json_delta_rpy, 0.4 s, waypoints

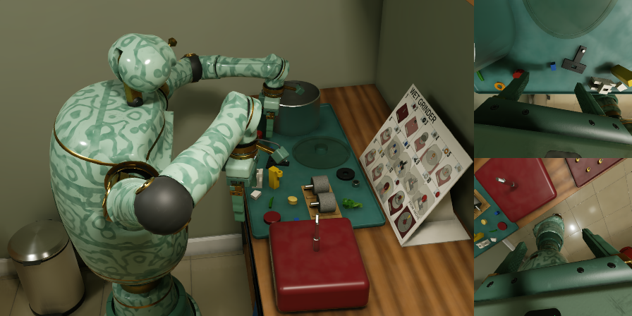R 312 -227 328, 1 0 -100, -29 -96 0, 110. L 432 409 112, -9 1 -100, -21 -98 1, 90. Base. Camera 276 -1182 1091, 2 82 -57, 100 -6 -6

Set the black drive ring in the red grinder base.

{"right": {"position": {"x": -0.4, "y": -1.2, "z": -0.2}, "rotation": {"roll": 0.1, "pitch": -0.1, "yaw": 0.0}}, "left": {"position": {"x": -0.2, "y": -0.7, "z": 0.4}, "rotation": {"roll": 0.1, "pitch": 0.0, "yaw": 0.0}}, "base": {"forward": -29.5, "left": -21.9, "turn_left": -11.9}}
